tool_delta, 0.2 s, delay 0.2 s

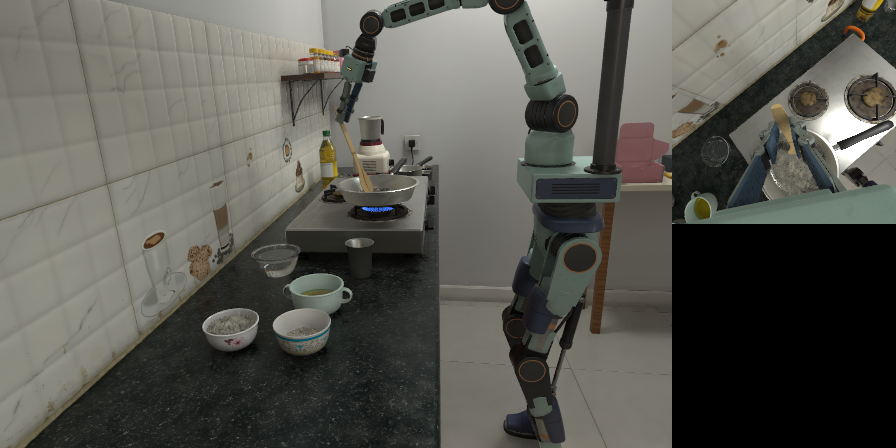R 18 108 1492, -33 90 28, 60 -2 80, 20. Base. Camera 501, -2 29 96, 100 6 0

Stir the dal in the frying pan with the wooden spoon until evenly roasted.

R479488497505491493480 B500500500
